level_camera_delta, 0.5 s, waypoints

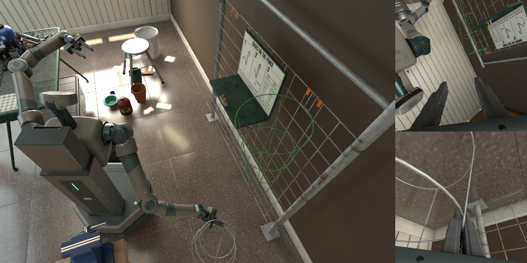R 183 1662 442, 64 76 -11, 34 -15 93, 5. L -679 827 1241, 77 1 -64, 61 -30 73, 55. Base. Camera 1959, 1 80 61, 100 -1 0

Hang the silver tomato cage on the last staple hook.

R422441652536492499495 L500500500 B500500500
